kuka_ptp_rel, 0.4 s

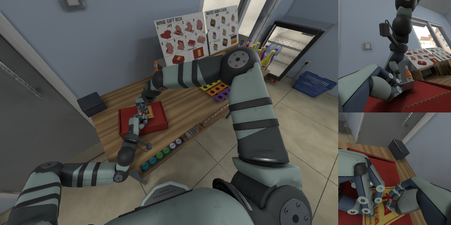R joints 123 13 52 94 33 -9 -41, 534 3 889, -11 -2 -99, 77 63 -10, 14, tips 13 28 105, 18 55 106, 4 53 106, -10 51 102. L joints 63 32 65 126 -80 41 -126, 479 0 899, 62 -62 -48, -70 -16 -70, 0, tips 12 -33 104, 19 -40 105, 5 -44 105, -8 -36 47. Torso joints 641. Base. Camera 126 -21 1367, 59 -17 -79, -28 -96 0

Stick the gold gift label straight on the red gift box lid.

R: PTP_REL {A1 0.20, A2 0.23, A3 0.00, A4 0.36, A5 0.03, A6 0.05, A7 0.06}
R: GRIP(11.8)
R: SET_index({index_x -0.1, index_y -2.5, index_z 0.0})
R: SET_middle({middle_x -1.3, middle_y -1.4, middle_z 0.7})
L: PTP_REL {A1 -0.02, A2 -0.03, A3 0.02, A4 0.02, A5 -0.04, A6 0.01, A7 -0.08}
